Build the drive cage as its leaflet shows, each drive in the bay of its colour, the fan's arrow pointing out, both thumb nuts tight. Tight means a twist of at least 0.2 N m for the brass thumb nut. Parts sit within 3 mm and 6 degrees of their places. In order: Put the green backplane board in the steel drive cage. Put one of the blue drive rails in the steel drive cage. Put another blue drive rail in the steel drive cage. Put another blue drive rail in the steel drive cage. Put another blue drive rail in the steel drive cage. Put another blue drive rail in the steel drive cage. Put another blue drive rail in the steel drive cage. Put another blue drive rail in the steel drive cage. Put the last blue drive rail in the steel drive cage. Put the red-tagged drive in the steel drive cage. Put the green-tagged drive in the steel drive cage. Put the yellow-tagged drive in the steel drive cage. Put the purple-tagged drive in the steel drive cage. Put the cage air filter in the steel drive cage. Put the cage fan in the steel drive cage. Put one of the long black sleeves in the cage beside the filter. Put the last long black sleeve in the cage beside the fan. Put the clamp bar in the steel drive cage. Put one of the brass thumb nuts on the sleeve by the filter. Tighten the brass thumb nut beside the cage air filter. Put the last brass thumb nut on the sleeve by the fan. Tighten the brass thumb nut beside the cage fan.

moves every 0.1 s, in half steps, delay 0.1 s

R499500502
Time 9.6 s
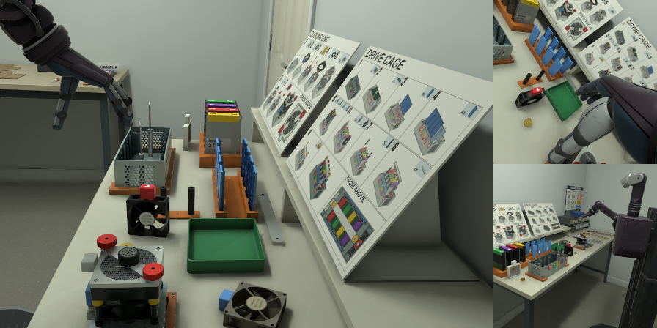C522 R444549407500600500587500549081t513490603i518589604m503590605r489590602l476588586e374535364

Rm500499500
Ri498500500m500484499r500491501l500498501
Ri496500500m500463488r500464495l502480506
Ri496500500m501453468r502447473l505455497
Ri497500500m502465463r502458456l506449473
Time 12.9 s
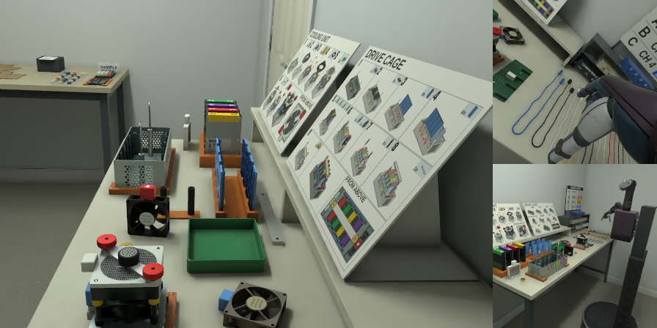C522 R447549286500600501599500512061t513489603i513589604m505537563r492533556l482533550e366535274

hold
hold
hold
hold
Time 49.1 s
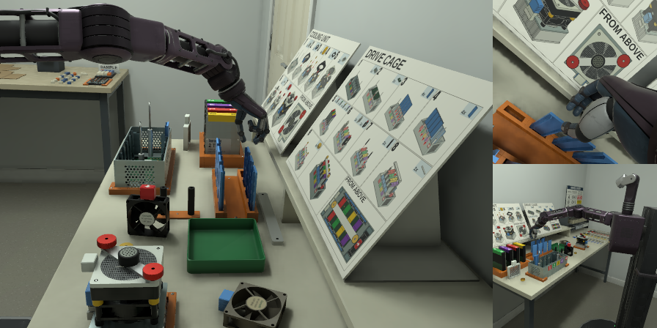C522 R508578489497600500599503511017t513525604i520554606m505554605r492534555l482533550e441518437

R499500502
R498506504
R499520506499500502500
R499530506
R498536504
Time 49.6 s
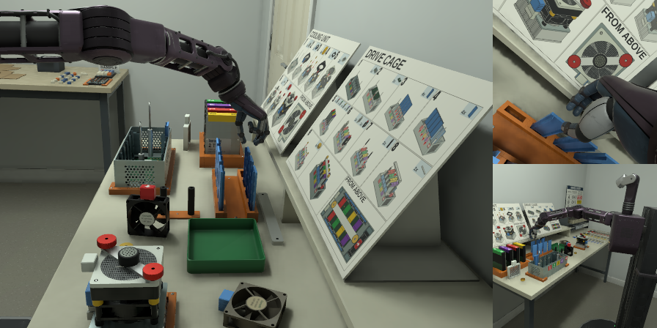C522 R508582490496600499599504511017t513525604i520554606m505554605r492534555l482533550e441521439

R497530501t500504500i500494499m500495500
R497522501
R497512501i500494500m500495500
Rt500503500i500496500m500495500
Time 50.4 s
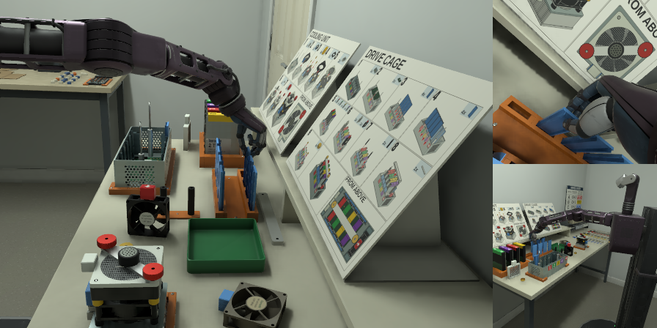C522 R508587490496600499599504511002t513530604i520545606m506544606r492534555l482533550e441524440

Rt501507498i499499499m499498498r500500498l500500498
hold
Rt501508498i499497499m500496499r500500498
Rr500500498l501500498
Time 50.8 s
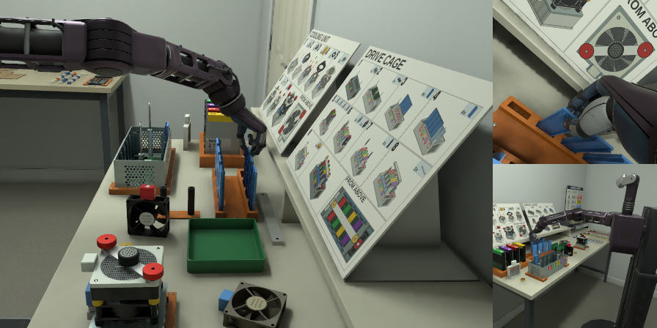C522 R509587490496600499599504511001t513531604i520545605m505544605r492534553l482533548e441524440

Rt500506498i499496498m500496498r500500498
Rr500500498l501500498
hold
R497486501r499500498l500500498
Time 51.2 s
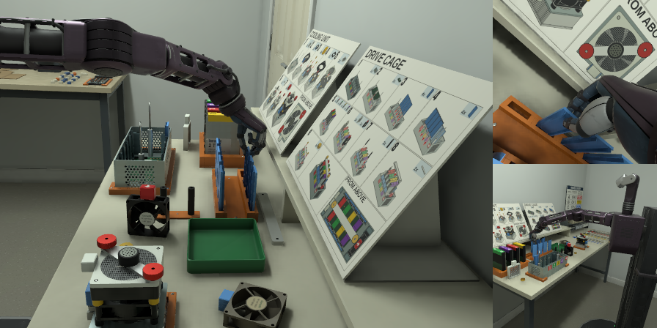C522 R509587490496600499599504511001t513531604i519544605m505544605r492534551l483533546e441524440

R497464501
R496434500
R493410501i500497499r500501499l500501499e498446490
R487394505
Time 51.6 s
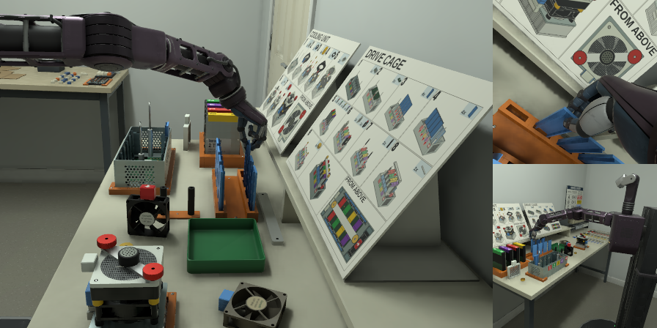C522 R508579490497600499599504511001t513531604i519544605m505544605r491534550l482533545e441517438

R474392512
R453402525501502498500
R432422537
R415446544e486446498
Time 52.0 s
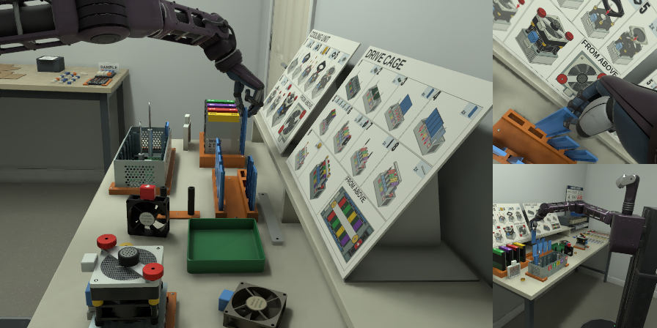C522 R502559493498600500599502511001t513531604i520545605m505544605r492535549l482534544e439505436

R404470550499500497500e484452506
R398488554499502497500
R395496555499502497500
R395500555501500498500
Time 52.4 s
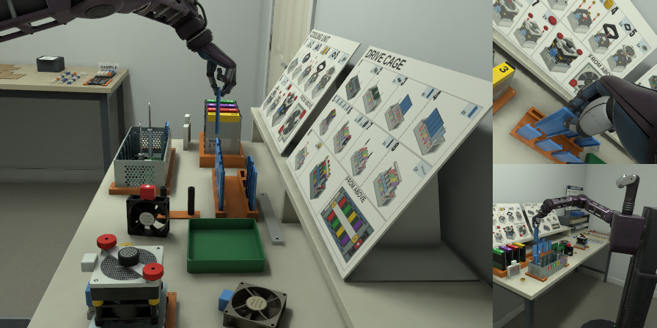C522 R484553503500600500600500510001t513531604i520545605m505544605r492535549l482534544e436497438

R397500556502500496500e478466543
R400502553e469458552
R407502549499502497500
R421516542
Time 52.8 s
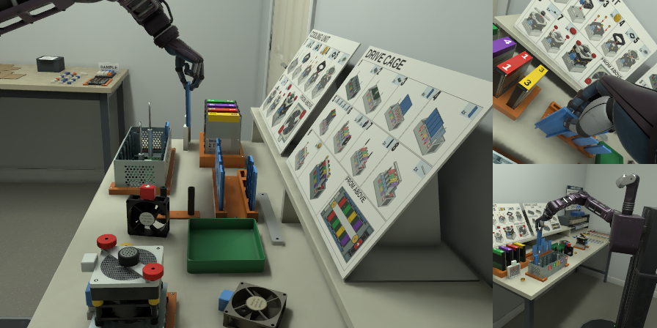C522 R464553514502600500600498509001t513531604i520545605m505544605r492535549l482534544e431490447

R436538534501500498500
R456552524
R477554511500500500500
R491540505
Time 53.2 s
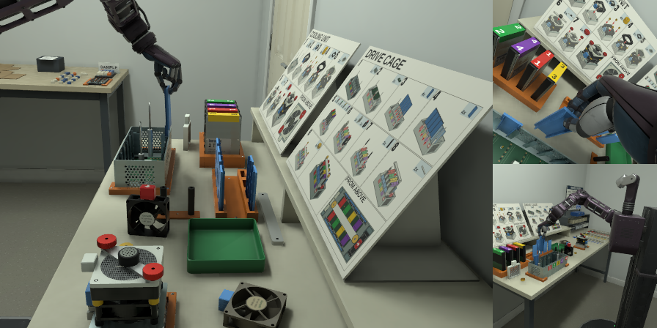C522 R453561520503600501600496509001t513531604i520545605m505544605r492535549l482534544e430493454

hold
R498504499
Re496494503
hold
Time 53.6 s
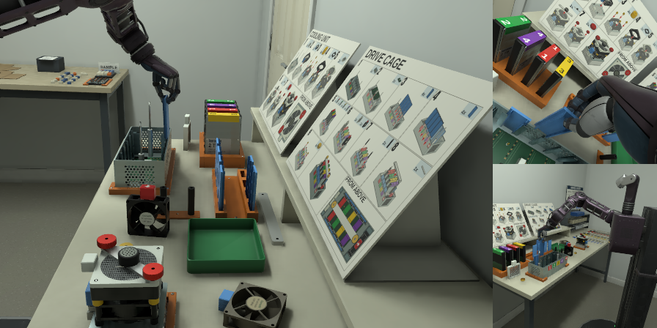C522 R452565520503600500600497509001t513531604i520545605m505544605r492535549l482534544e430495455

hold
R497500507499496502500
R497502512496492503500
R496502514496490503500
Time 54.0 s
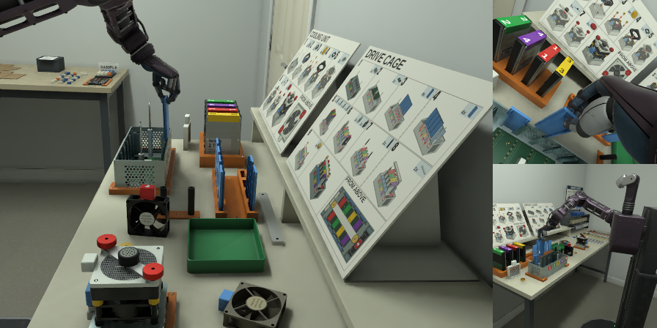C522 R452565521502600500599498510001t513531604i520545605m505544605r492535549l482534544e430495456

R496502514498490504500
R496506509499492502500
R496510505
R497512501
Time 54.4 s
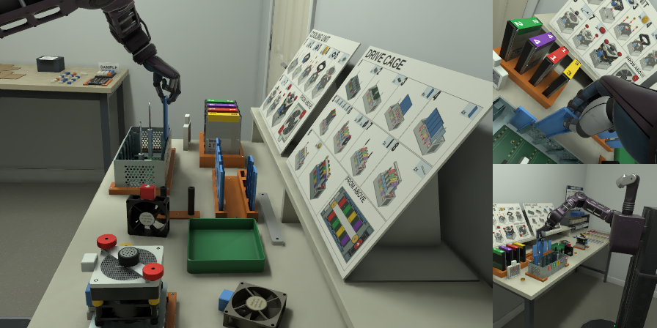C522 R452566523501600498599500517001t513531604i520545605m505544605r492535549l482534544e431496456

R497510501
R498506499
hold
hold
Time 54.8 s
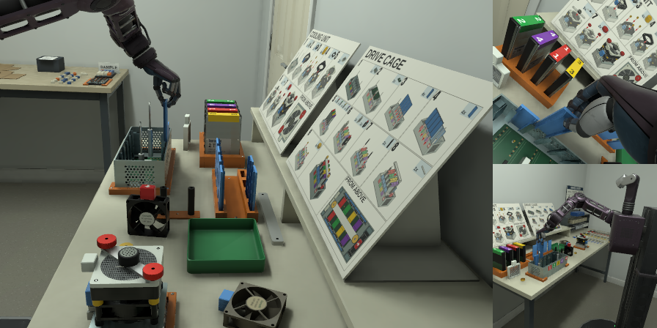C522 R452568523501600498599500517001t513531604i520545605m505544605r492535549l482534544e431497457

hold
R497518501
R497536501
R497552501
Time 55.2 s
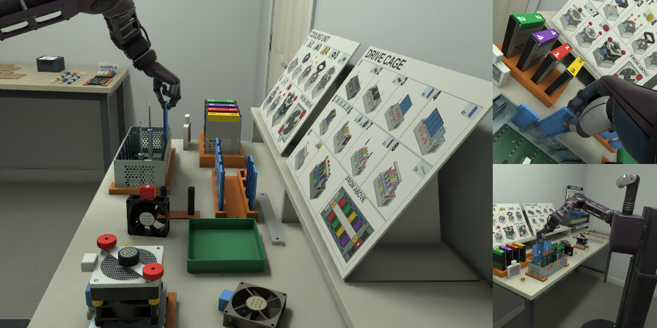C522 R452572523501600498599500517001t513531604i520545605m505544605r492535549l482534544e431499457

R497558501499502502500
R496558500
R497554501
R496544500
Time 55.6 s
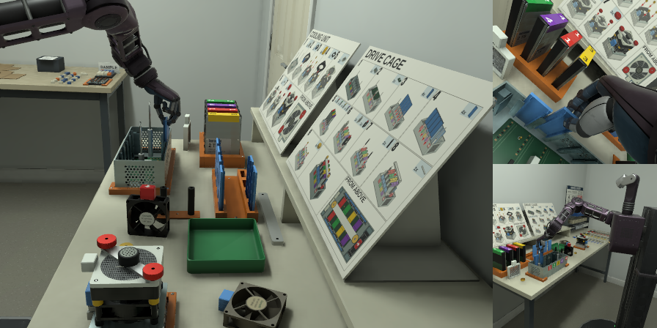C522 R452583523500600498599501516001t513531604i520545605m505544605r492535549l482534544e433507460

R497532501t500506498i499498499m500498499r500501499l500501500e507532499
Rt500502500i500499500m500499500r500500499l500501500
Rt500499500i500501500m500501500r500499500l500499500
Rt500497500i500503500m500503500r500500501l500499500
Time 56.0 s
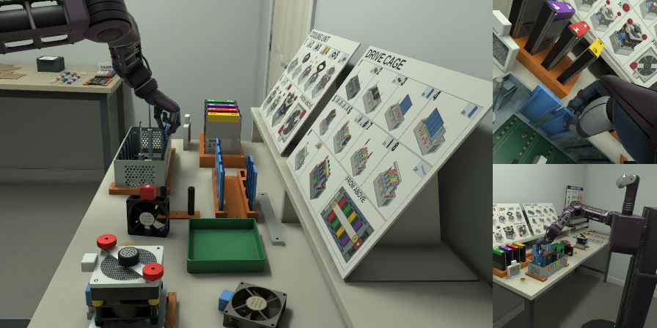C522 R452587523500600498599501516002t513530604i520545605m506545606r492535548l482534544e434511460

Rt500495500i500505500m500505500
Rt500493500i500507500m500508500r500500502l500500503
Rt500497500
hold
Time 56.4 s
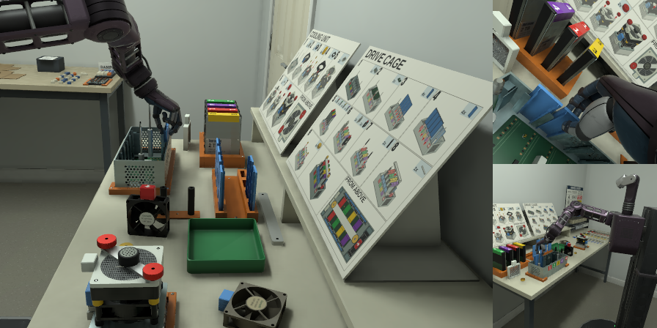C522 R452587523500600498599501516015t513524604i520552605m506552605r492535550l482533546e434511460

Rr500500502
Ri500501500l500500501
Rl500500501
Rr500500502l500500501
Rl500500501
Rr500500502l501500501
R498486499
R498466499l501500501
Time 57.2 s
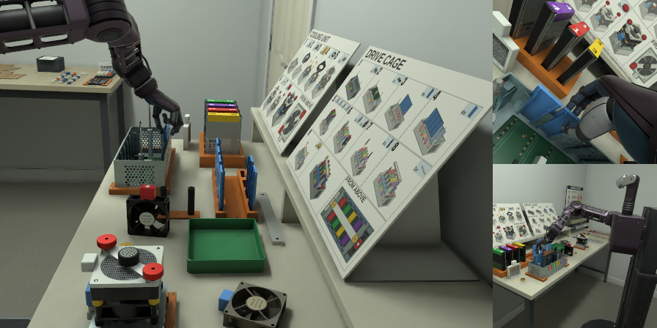C522 R452587523500600498599501516016t513525604i520554605m506553605r492535554l482533549e434510460

R503450495r500499501
R513448486
R531456472t500499500m500501500l500499501
R546476458500502500500
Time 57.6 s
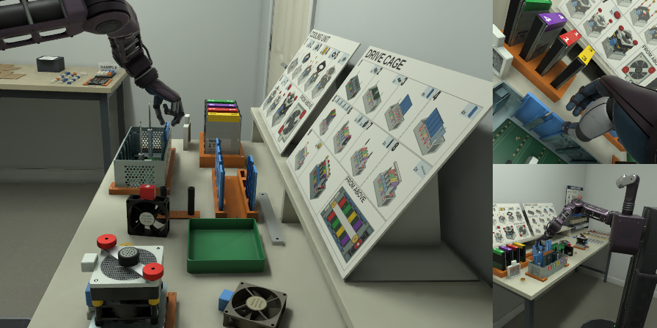C522 R454578521500600498599500516016t513525604i520554605m506554605r492534555l482533549e434505455

R563490445e517494444
R576498436501502503500e518498438
R583498431e517500435
R582498428500502500500
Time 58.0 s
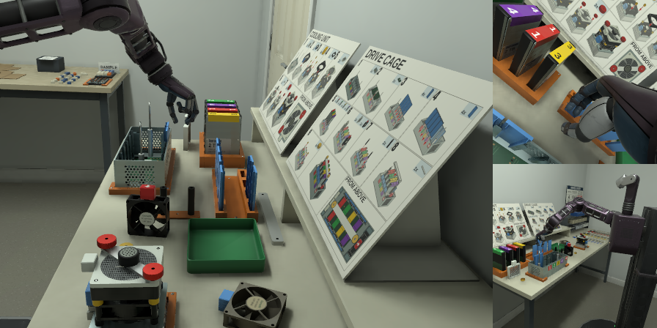C522 R468576510499600499599502515017t513524604i520554605m506554605r492534555l482533550e438505443

R583498426500502500500
R585500427500502500500
R585498427502502501500
R584498429e508528449
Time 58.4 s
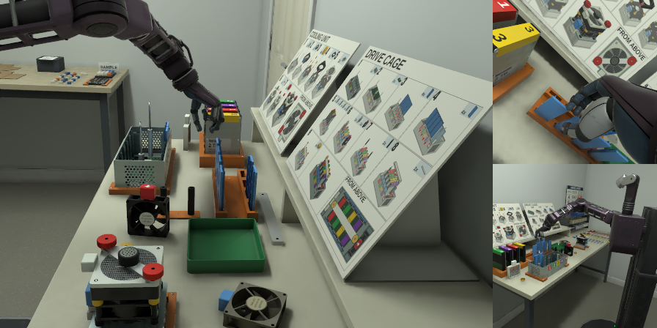C522 R487576493498600499599502513017t513524604i520554605m506554605r492534555l482533550e440508431

R581498430500504500500
R580498432
R570498440500502500500
R558498452
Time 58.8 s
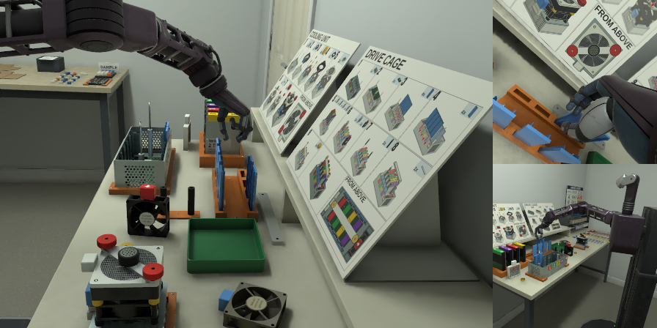C522 R504576479497600499599503512017t513524604i520554605m506554605r492534555l482533550e442513424

R540504466
R523512480501502498500
R509514491
R502508496
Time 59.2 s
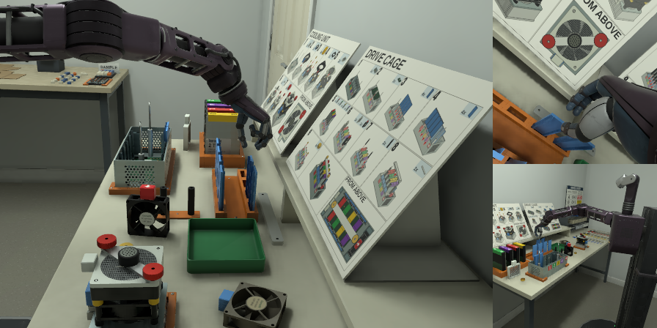C522 R510578474497600500599503511017t513524604i520554605m506554605r492534555l482533550e442517424

hold
R497498501
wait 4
R496496503
hold
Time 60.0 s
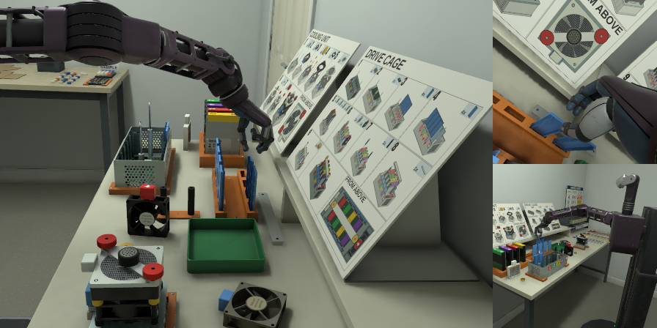C522 R510579474497600500599503511017t513524604i520554605m506554605r492534555l482533550e442517424

hold
hold
R498514504
R500528504499498502500
R500536504
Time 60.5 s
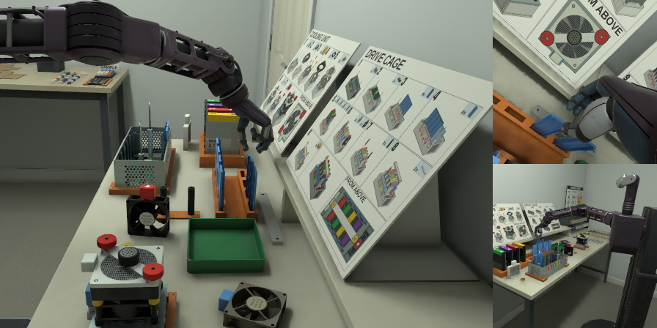C522 R510580474497600500599503511017t513524604i520554605m506554605r492534555l482533550e442519425

R498532504t500504500i500496500m500495500
R496526500
R496516500t500504500i500495500m500494500
R497508501t500504500i500495500m500494500
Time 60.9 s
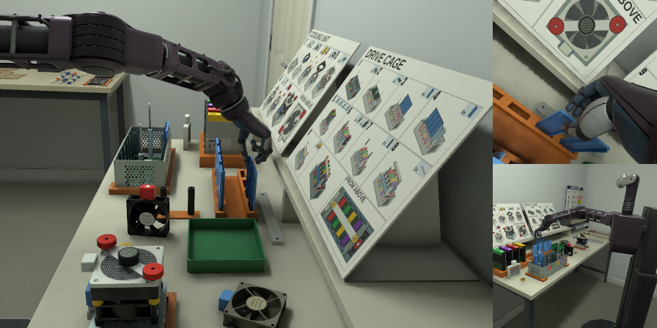C522 R510587475496600499599504512009t513528604i520550605m506549605r492534555l482533550e442522426

Rt500504500i500495500m500494500
Rt500504500i500495500m500494500
Rt500504500i500495500
Rt500503499i499499500m499498499
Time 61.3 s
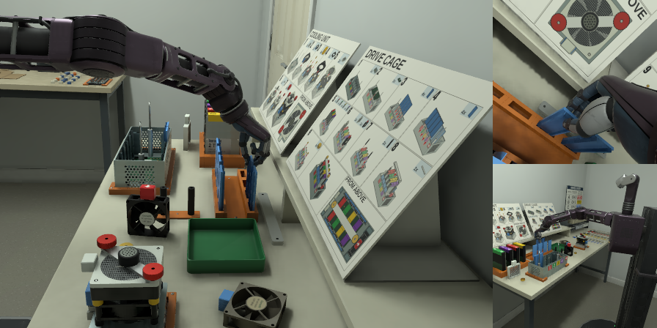C522 R510587475496600499599504512002t513530605i521545606m506544606r492534555l482533550e442522426

R498486499t501508497i498498498m499497497r500500498l500500498
R498464499l501500498e497472496
R496432500t501509497i499496498m500495498r500500497l501500498e497458492
R492404503i500495499l501500498e494448489
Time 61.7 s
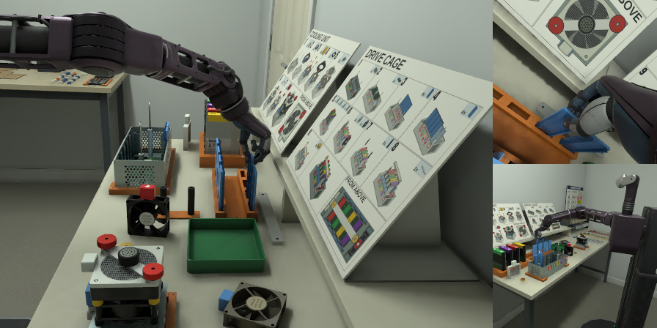C522 R510583475496600499599504512001t513531604i519545605m505544605r492534554l482533549e442517425

R485392508r500500498l500500498
R473390516500502500500t500508498r500500498l500500498
R452404528501502498500
R430424540499504497500r500500498l500501498
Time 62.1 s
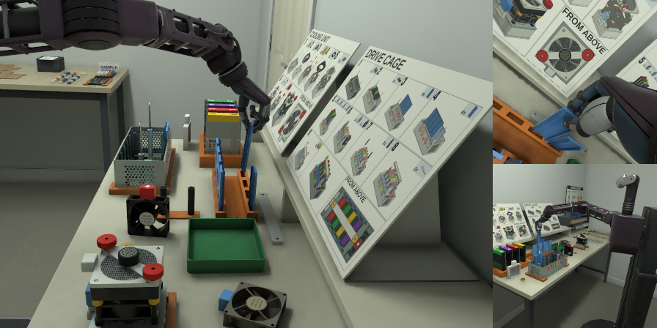C522 R507562477497600500599503511000t513531604i520544606m506544606r492533551l482533546e440506423

R412448552499504497500e486450502
R402470558499506497500e487456514
R399488561501506498500r500501499l500501499e488464521
R398498563501506498500
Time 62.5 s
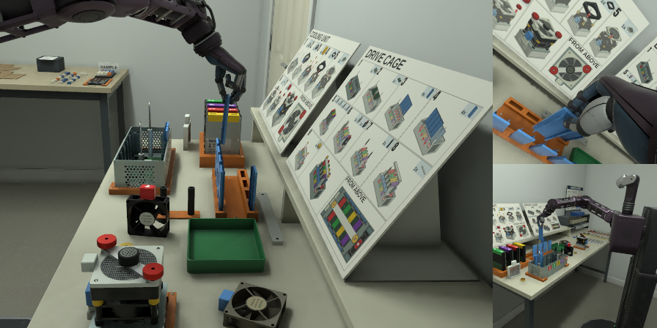C522 R490553487499600500600501508000t513531605i520544606m506544606r492533550l482534545e437497424

R398502563501504498500
R397500565499504497500e481460555
R399502561499506497500r499501499e469446567
R406502555499506497500e464448567
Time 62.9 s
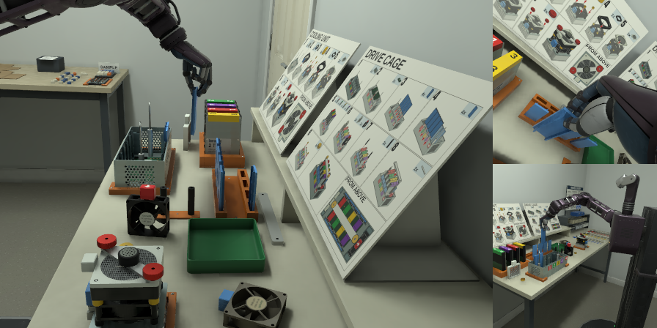C522 R470553499502600500600498504000t513531605i520544606m506544606r492534549l482534544e434490435

R418516548501504498500e475474559
R436536538501504498500
R458552524
R478554514
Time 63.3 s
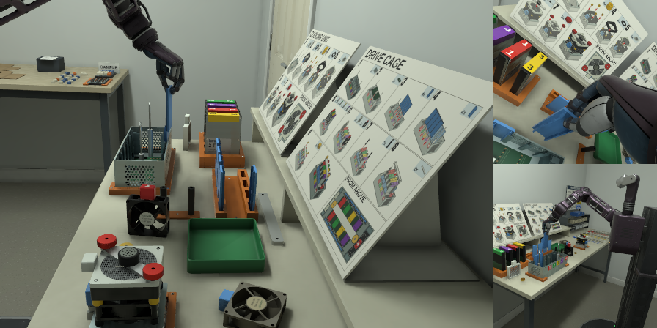C522 R455558508504600500600496501000t513531605i520544606m506544606r491535548l482534544e430488446

R491540505
R496520500
hold
hold
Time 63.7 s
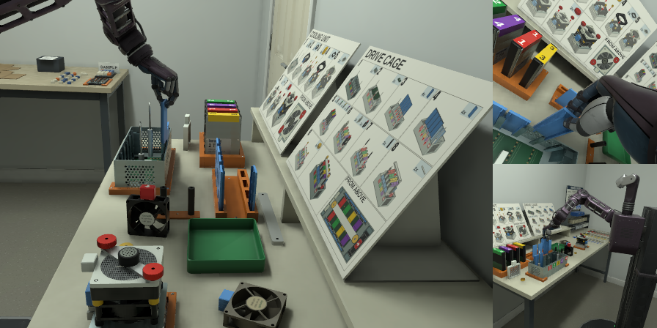C522 R454565509503600500600497501000t513531605i520544606m506544606r491535548l482534544e431491447

hold
R497500505498494499500
R497502507498490499500
R496502509499488497500
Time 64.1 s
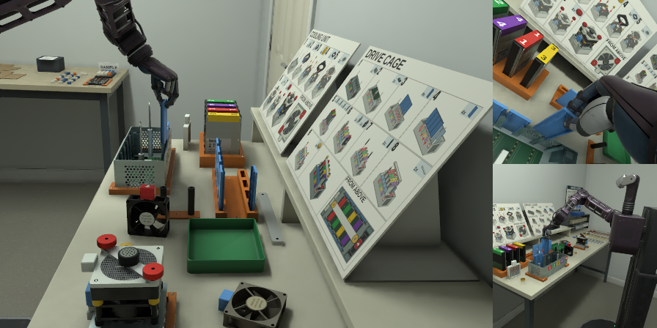C522 R454565510503600500600497504000t513531605i520544606m506544606r491535548l482534544e431491448

R496502509499488497500
R496502509498488499500
R496504509498490499500
R497506507
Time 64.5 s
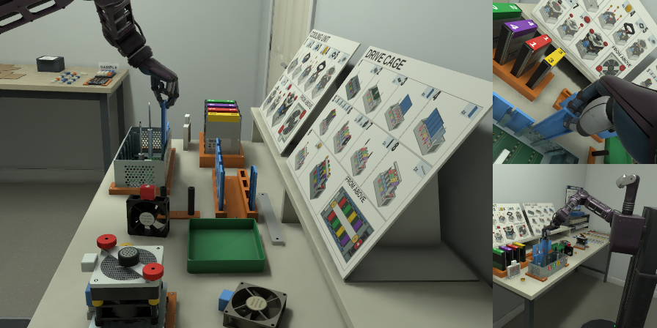C522 R453566511505600499599496513000t513531605i520544606m506544606r491535548l482534544e432492448

R498510504
R497512501
R497512501
Re498498504
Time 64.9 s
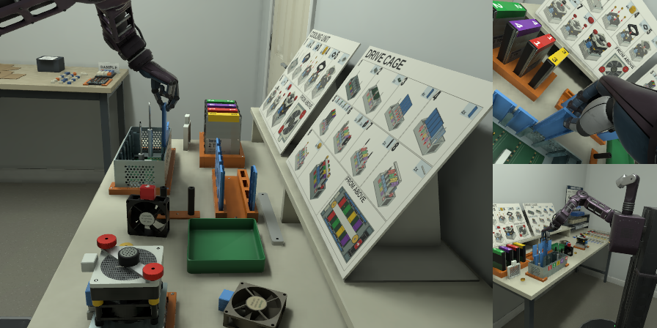C522 R453568512505600499599495513000t513531605i520544606m506544606r491535548l482534544e432493449

hold
hold
hold
R498516499
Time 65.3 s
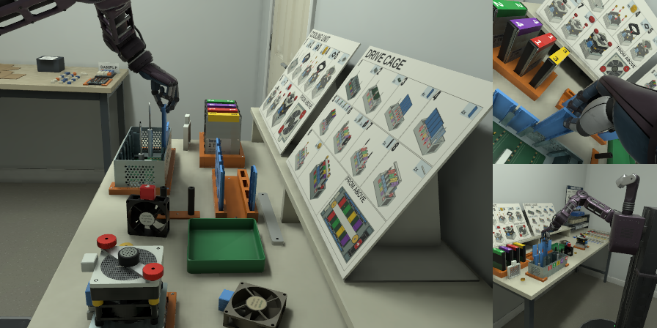C522 R453568512505600499599495513000t513531605i520544606m506544606r491535548l482534544e432493449

R498536499
R498552499500498500500
R497556501t502509497m499494497e518552504
R498558499e518556504
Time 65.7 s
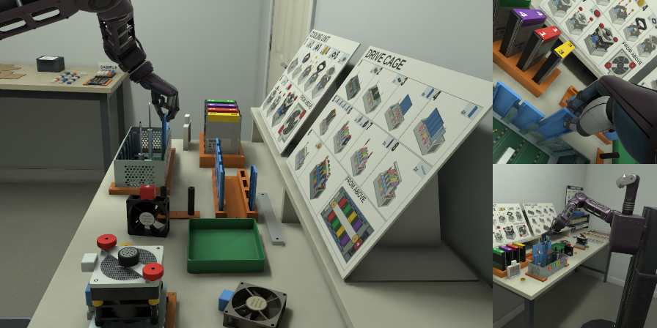C522 R453577511505600499599496514000t513531605i520544606m506544606r491535548l482534544e434499450

R498556499
R498542499
R497530501t501506498i499497499m500496498
Rt500502499i500499499m500499499
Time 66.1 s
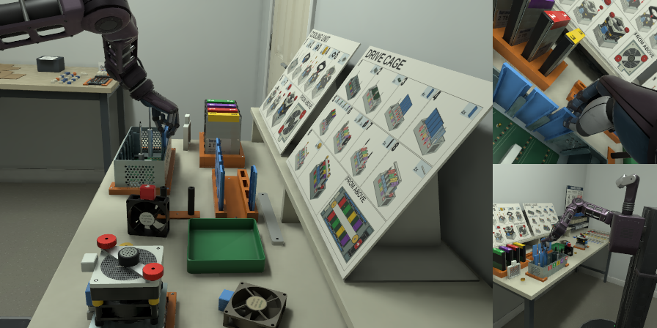C522 R453587511505600499599496514001t513531605i520544606m506544606r491535548l482534544e436507452

Rt500499500i500501500m500501500
Rt500497500i500503500m500503500
Rt500495500i500505500m500505500
Rt500493500i500509500m500510500r500499503l500499503
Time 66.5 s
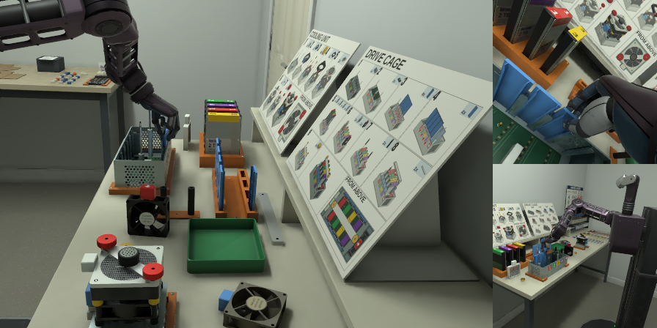C522 R453587511505600499599495514006t513528605i520547605m506547606r491535548l482534544e436507452

Rt500497500i500507500m500508500r500499504
Rm500504499r500499503
Rr500500502l500500501
Rr500500502l500500501
Rl500500501
Rr500500502l500500501
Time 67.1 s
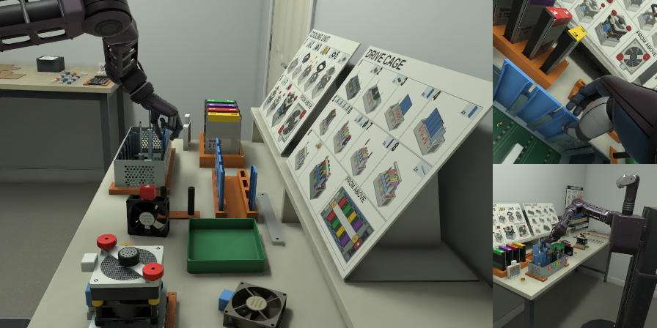C522 R454587511505600499599495514016t513525605i520554605m506554605r491534554l481533548e436507452

Rr500500502l501500501
Rl501500501
R497486501
R497464501l500500501
R503448495
R514446484e497462472
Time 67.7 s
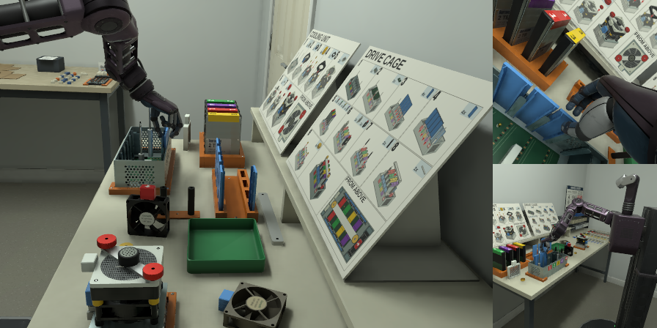C522 R454583511505600499599495514016t513525605i520554605m506554605r491534555l482533549e436504450

R532458469m500501500e503472461
R548478454499502502500e509486447
R563492441e513498435
R575498434501500503500e517514422
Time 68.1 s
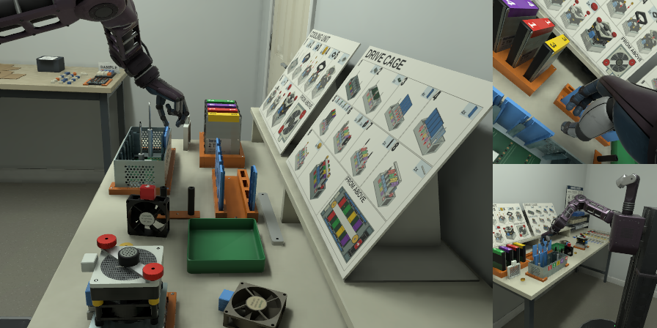C522 R463576502504600499599496513017t513525605i520554605m506554605r491534555l482533549e437500440

R582498428501500503500e518530414
R585498423500502504500e516542413
R583498422
R582500423501502503500
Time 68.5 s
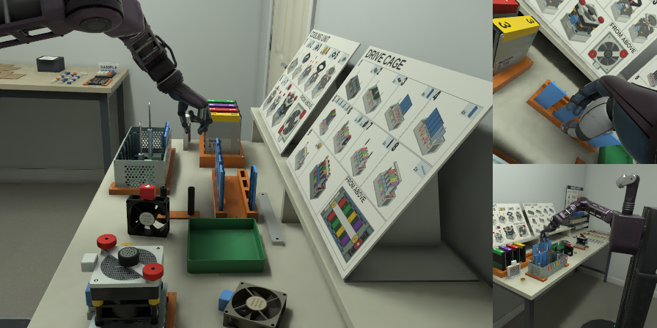C522 R478576489501600499599499513017t513525605i520554605m506554605r491534555l482533549e440507423

R584498424
R584498424499502502500
R581498425499502502500
R580498427501500503500e499514478
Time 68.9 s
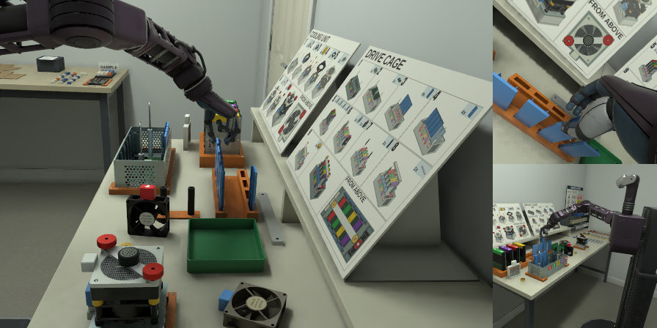C522 R497576472499600499599501511017t513525605i520554605m506554605r491534555l482533549e440511414

R572498434501500503500
R560496446
R539502463
R524512478
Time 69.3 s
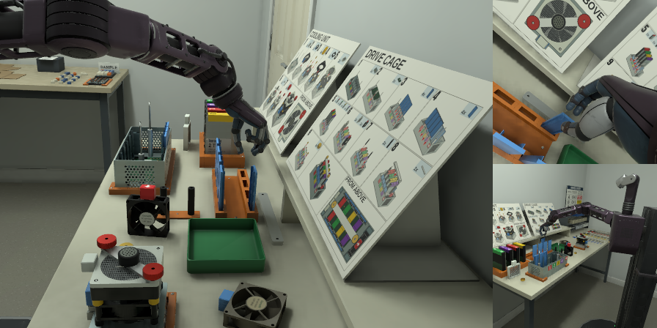C522 R509576461497600500599503512017t513525605i520554605m506554605r491534555l482533549e440514412

R510514489
R502508496
hold
hold
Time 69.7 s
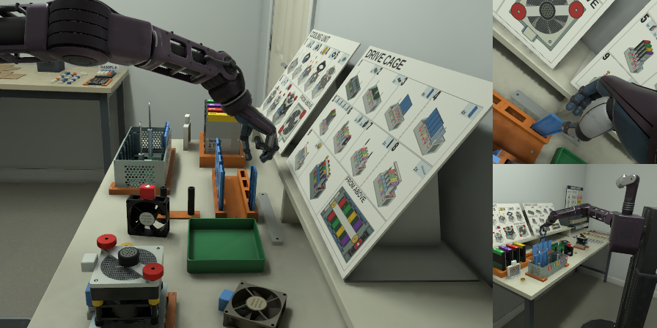C522 R512578459497600500599503511017t513525605i520554605m506554605r491534555l482533549e441515413

R497498501
R497500501
R498512504499502502500
R500526504
R500532504
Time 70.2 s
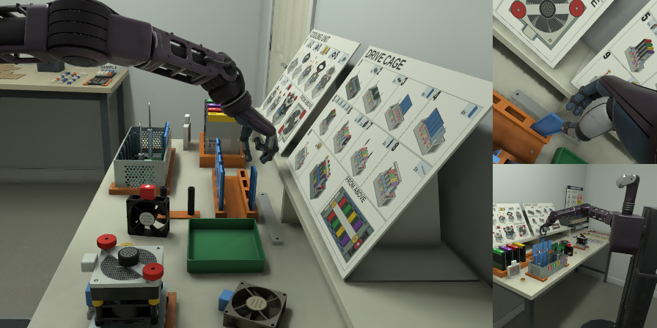C522 R512580459496600499599504511017t513525605i520554605m506554605r491534555l482533549e441517414

R499534502t500505500i499495500m500496500
R498526499
R498518499t500505500i500494500m500495500
R497506501t500505500i500494500m500495500
